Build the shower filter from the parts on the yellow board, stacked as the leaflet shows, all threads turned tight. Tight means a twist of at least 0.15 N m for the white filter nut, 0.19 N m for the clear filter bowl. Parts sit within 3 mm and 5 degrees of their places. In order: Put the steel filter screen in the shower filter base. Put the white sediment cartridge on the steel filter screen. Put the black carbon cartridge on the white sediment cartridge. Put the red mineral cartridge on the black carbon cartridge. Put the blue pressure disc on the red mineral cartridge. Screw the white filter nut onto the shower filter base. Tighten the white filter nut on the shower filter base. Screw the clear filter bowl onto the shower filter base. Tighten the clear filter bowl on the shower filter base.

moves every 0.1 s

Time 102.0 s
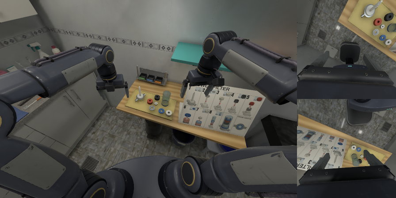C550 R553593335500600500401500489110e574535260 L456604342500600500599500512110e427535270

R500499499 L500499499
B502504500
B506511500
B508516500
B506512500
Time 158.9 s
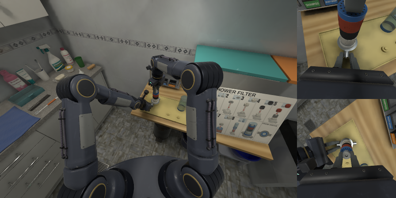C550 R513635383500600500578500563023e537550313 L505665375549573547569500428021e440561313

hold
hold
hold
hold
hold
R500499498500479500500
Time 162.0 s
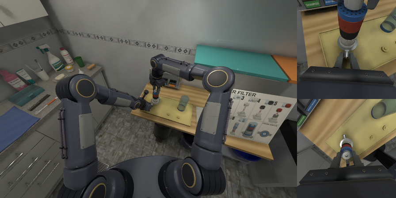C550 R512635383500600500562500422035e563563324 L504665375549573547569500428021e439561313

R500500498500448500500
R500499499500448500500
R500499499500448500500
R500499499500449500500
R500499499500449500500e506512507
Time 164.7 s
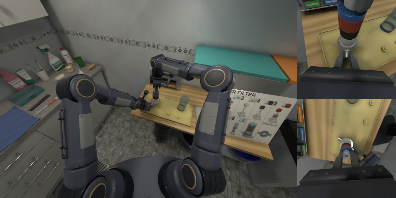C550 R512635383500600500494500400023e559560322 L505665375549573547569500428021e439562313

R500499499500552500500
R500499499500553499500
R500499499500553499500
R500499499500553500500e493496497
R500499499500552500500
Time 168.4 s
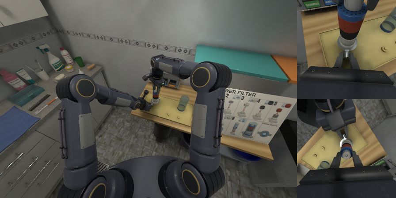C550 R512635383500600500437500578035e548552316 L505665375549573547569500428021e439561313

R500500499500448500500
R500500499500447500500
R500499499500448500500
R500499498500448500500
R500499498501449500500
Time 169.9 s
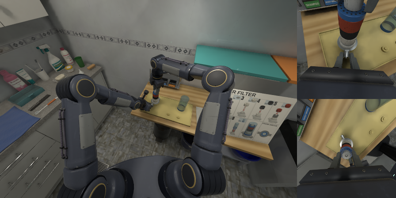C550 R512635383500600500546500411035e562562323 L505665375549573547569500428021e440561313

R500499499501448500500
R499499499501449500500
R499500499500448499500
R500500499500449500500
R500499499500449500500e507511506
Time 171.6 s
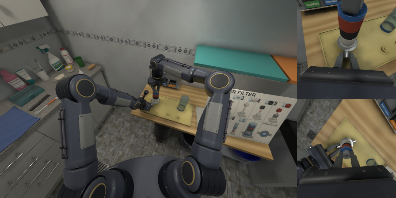C550 R512635383500600500588500548023e567569327 L504665375549573547569500428021e439561313

R500499499500554500500e495494498
R500499499500554500500
R500499499500555500500
R500499499500555500500
R500499499500555500500
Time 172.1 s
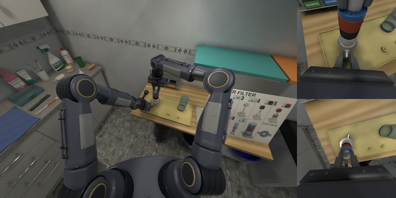C550 R513636383500600500582500443023e564565325 L505665375549573547569500428021e440561313

R500499499500555500500
R500499499500554500500e493495497
R500499499500555500500
R500499499500555500500
R500499499500554500500
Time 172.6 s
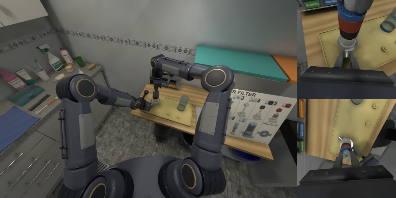C550 R512635383499600500494500400023e560560322 L505665375549573547569500428021e440561313

R500499499500555499500
R500499499500554499500
R500499499500554500500e492496498
R500499499500554500500
R500499499500555500500
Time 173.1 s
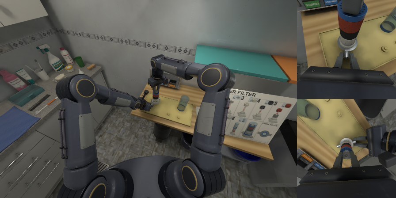C550 R512636383499600500411499454023e555557320 L505665375549573547569500428021e440561313

R500499499500555500500
R500499499500555500500
R500499499500554500500
R500499498500554500500
R500499498500554500500e491497498
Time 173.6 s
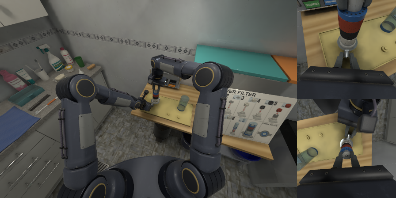C550 R513636383499600500410499543023e549553317 L505665375549573547569500428021e440561313

R500499499500555500500
R500499499500555500500
R499499499500554500500
R499499499500554500500
R500499499500555500500
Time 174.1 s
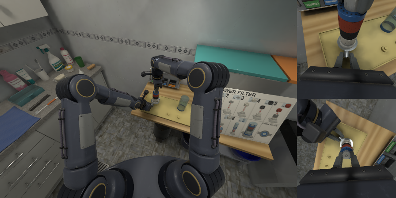C550 R513636383500600500489500599023e543551315 L505665375549573547569500428021e439561313

R500499499500551500512
R500499499500532500500
R500499499500512500500
hold
hold
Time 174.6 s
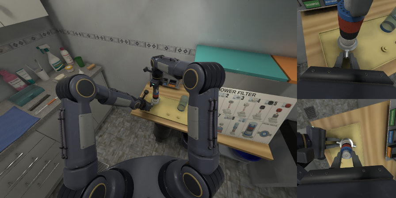C550 R513636383500600500547500588031e540550314 L505665375549573547569500428021e439561313

hold
hold
hold
R500499499500480500500
R500499499500459500500
R500499499500452500500e514504506
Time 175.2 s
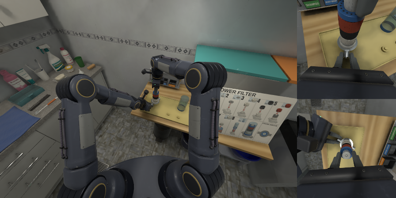C550 R513636383500600500510500599035e542551314 L505665375549573547569500428021e440561313

R500499499500452500500
R500500499500452500500
R500500499501456500465
R500499498500471500500
R500499498500490500500
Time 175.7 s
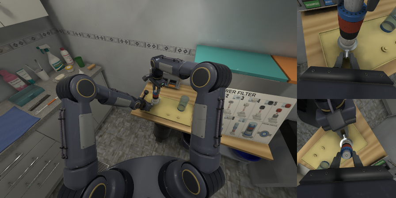C550 R512636383500600500443500582035e547552316 L505665375549573547569500428021e440561313

R500500499500498500500
hold
hold
hold
hold
R500499499500510500500
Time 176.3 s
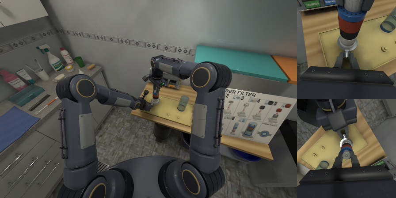C550 R513636383500600500443500582024e547552316 L505665375549573547569500428021e439562313

R500499499500519500500
R500499499500522500500
R499499499500523500500
R499499499500523500500
R500499499500523500500
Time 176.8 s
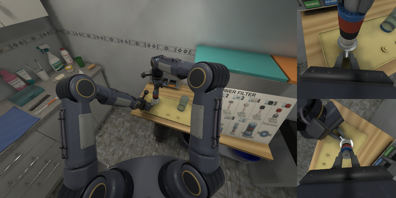C550 R512636383500600500479500598024e544552315 L505665375549573547569500428021e439562313

R500499499500522500500
R500499499500523500500
R500499499500523500500
R500499499500522500500
R500499499500498500500 L500499499500500500500
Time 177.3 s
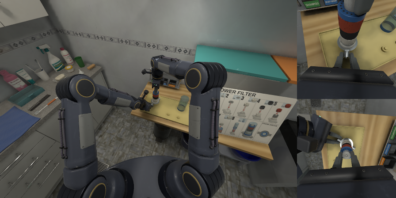C550 R513636383500600500520500598024e542551314 L505665375550573547569500428021e439562313

hold
hold
hold
hold
R500499499500511500500
R500499499500520500500
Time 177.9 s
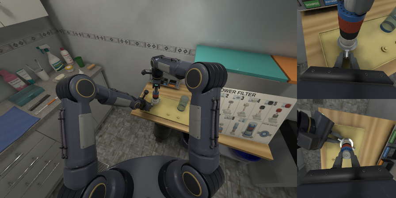C550 R513636383500600500512500599024e542551315 L505665375549573547569500428021e439562313

R500499499500516500500
hold
hold
R500499499501508500500
R500499499500514500500
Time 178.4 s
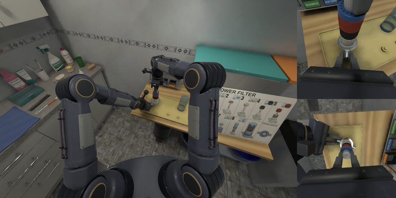C550 R513636383500600500531500595023e540550314 L505665375550573547569500427021e439562313

R500499499500510500500
hold
hold
R500499499500507500500
R500499499500511500500
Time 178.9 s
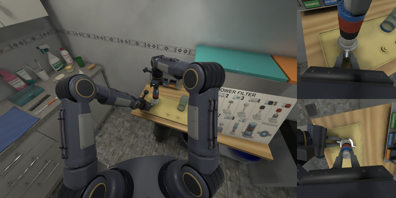C550 R513636383500600499545501589023e540550314 L505665375550573547569500427021e439562313

R500499499500508500500
hold
hold
R500499499501501500515
hold
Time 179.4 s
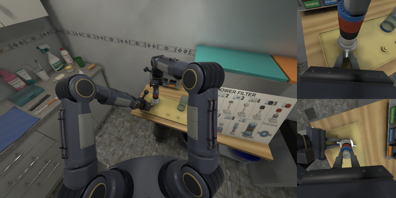C550 R513636383500600500550501586023e539550314 L505665375550573547569500427021e439562313

R500499499500501500500
hold
hold
hold
hold
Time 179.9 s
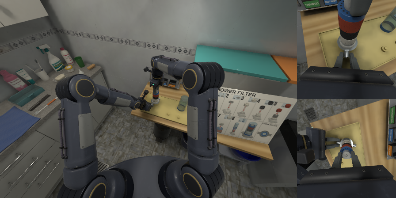C550 R513636383500600500551500586035e539550314 L505665375550573547569500428021e439562313

hold
R500498499500499500534
R501492499500490499500
R503485498500478498500
R508480497500466497500
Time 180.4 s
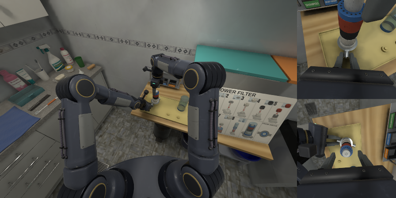C550 R513633382501600500536500593072e540550313 L505665375550573547569500428021e439562313

R513479495499456497500
R521483493500452496500
R529490492501450496500
R534497491501450496500
R537502491501450496500
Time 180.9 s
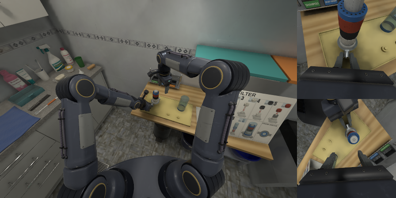C550 R526626379507600505450500586072e551545307 L505665375550573547569500428021e439562313

R538503490502450497500
R539503489503449498500
R537503489504450499500
R536503490504450499500
R536502490504450499500
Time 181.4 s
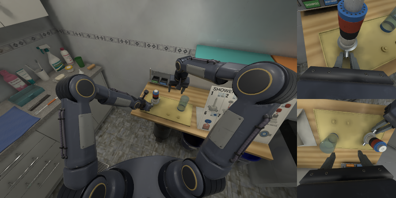C550 R545628375502599515402499519072e568541295 L504665375549573547569500428021e439562313

R534502489504451500500
R529504490503455501500
R525505491502460501500
R515506494502470500500
R507507497502481500500e510505502
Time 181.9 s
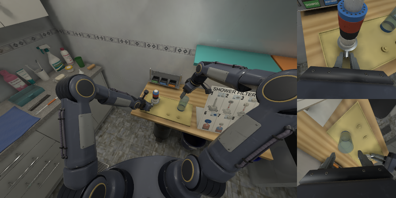C550 R561631370487598517422500438072e578542289 L504665375549573547569500428021e439562313

R501505498501490500500
R500502498500495500500
hold
R499500499
R499500499500500500500
